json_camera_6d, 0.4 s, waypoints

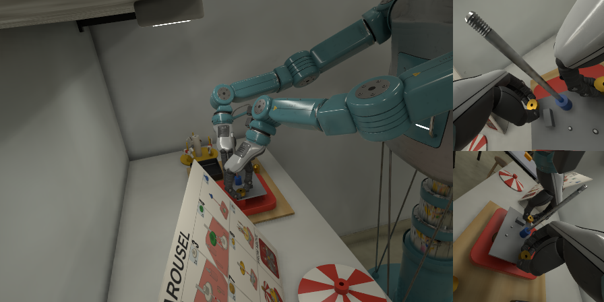R 14 55 932, 12 89 44, -10 45 -89, 17, tips 16 31 124, 24 63 125, 7 64 125. L 39 105 821, 12 89 44, 80 -35 48, 18, tips 14 -30 124, 23 -63 125, 6 -62 125. Base. Camera 1338, -13 -89 -44
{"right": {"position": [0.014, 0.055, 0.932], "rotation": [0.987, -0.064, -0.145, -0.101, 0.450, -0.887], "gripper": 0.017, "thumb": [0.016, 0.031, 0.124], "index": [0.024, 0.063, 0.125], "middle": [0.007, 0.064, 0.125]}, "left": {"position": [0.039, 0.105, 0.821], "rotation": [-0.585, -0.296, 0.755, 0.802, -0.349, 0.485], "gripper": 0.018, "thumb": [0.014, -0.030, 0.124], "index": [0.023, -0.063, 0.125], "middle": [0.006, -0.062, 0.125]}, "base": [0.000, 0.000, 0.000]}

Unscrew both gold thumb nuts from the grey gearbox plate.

{"right": {"position": [0.013, 0.055, 0.932], "rotation": [0.936, 0.039, -0.349, -0.327, 0.459, -0.826], "gripper": 0.019, "thumb": [0.016, 0.029, 0.124], "index": [0.024, 0.064, 0.125], "middle": [0.007, 0.065, 0.125]}, "left": {"position": [0.039, 0.105, 0.821], "rotation": [-0.376, -0.367, 0.851, 0.918, -0.273, 0.288], "gripper": 0.019, "thumb": [0.014, -0.029, 0.124], "index": [0.023, -0.064, 0.125], "middle": [0.007, -0.063, 0.125]}, "base": [0.000, 0.000, 0.000]}
